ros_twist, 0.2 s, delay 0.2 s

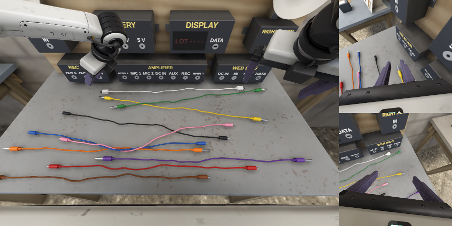R 432 -286 216, 41 -28 -87, -51 -86 4, 128. L 569 294 126, 24 60 -76, 93 -37 0, 34. Base. Head 0 54. Camera 144 0 478, 59 0 -81, 0 -100 0

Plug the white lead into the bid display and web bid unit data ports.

right_twist: {linear: {x: 0.033, y: -0.141, z: -0.055}, angular: {x: -0.11, y: -0.26, z: -0.26}}
right_gripper: {position: 0.128}
left_twist: {linear: {x: 0.055, y: 0.000, z: -0.047}, angular: {x: 0.00, y: 0.00, z: 0.00}}
left_gripper: {position: 0.034}
cmd_vel: {linear: {x: 0.000, y: 0.000}, angular: {z: 0.00}}
head: {pan: 0.00, tilt: 0.00}
